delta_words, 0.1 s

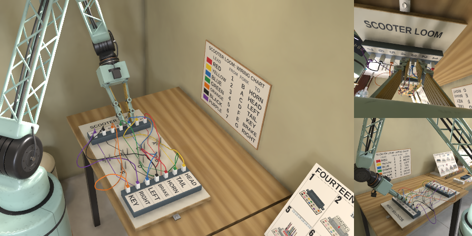R -185 951 1281, 33 74 -58, 87 0 49, 24. Camera 1029, 2 59 81, 100 -4 0

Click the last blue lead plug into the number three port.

R left 6 up 20 away 11
